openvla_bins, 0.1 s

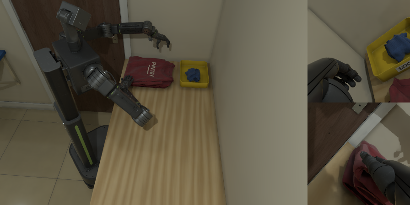R -199 -111 1728, 4 35 93, 15 -93 34, 25, tips 46 87 63, 22 121 81, 4 129 86, -15 122 82, -33 101 74. L 69 -412 1762, 10 63 77, -98 18 -3, 61, tips 13 -2 104, 18 -76 106, 3 -76 105, -11 -77 103, -23 -78 91. Base. Camera 1265, 1 -65 -76

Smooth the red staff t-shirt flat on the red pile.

128 126 124 128 128 128 78 128 128 128 128 128 128 128 128 128 128 128 128 128 128 128 128 128 128 128 128 128 195 128 128 128 128 128 128 128 128 128 128 128 128 128 128 128 128 128 128
